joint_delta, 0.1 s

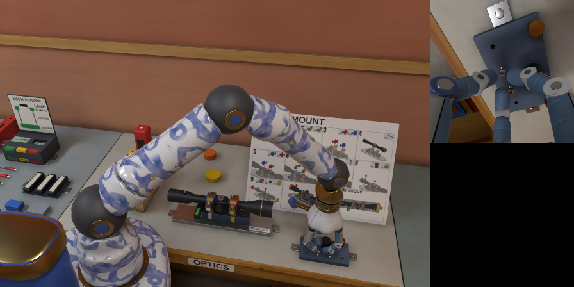R joints 61 50 -3 87 4 43 -15, 300 -471 46, 0 0 -100, 63 -78 0, 14, tips 0 -15 146, 13 7 147, -13 8 146. Torso joints 577. Base. Camera -491 -384 915, 80 19 -57, 22 -98 -3

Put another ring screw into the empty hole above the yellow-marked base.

R500516501501501483499499t500500500i500500500m500500501 B500500500
